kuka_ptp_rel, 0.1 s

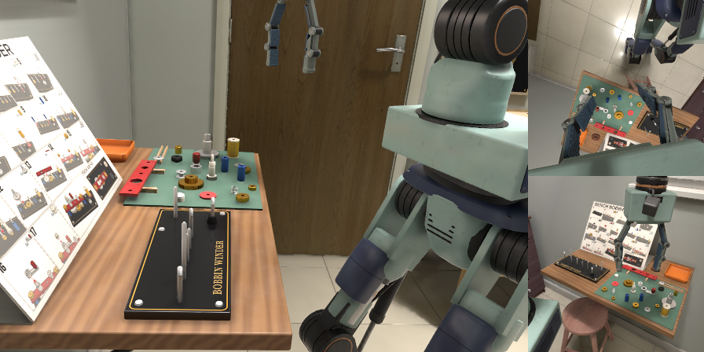R joints 1 -1 -56 125 -2 56 -70, 207 -285 1045, -1 0 -100, -24 97 0, 92. Torso joints 359. Base. Camera 689 492 1137, -46 -81 -35, -88 47 7

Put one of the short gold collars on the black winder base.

PTP_REL {A1 0.11, A2 2.81, A3 0.74, A4 1.13, A5 2.84, A6 -2.54, A7 -5.49}
GRIP(52.0)
